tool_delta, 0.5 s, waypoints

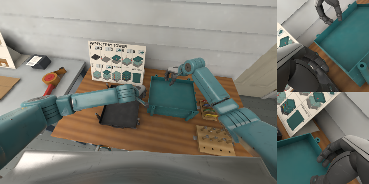R 197 554 454, -8 99 -12, -27 10 96, 31, tips 15 24 125, 24 69 125, 6 70 125. L 18 554 323, 10 99 -4, -32 0 -95, 30, tips 15 -24 124, 23 -69 125, 7 -69 125. Base. Camera 717, 0 83 56, 100 0 0

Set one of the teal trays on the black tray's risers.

R402532499504508546501t500500500i500500500m500500500 L634483526501508481501t500499500i500500500m500499499 B500500500
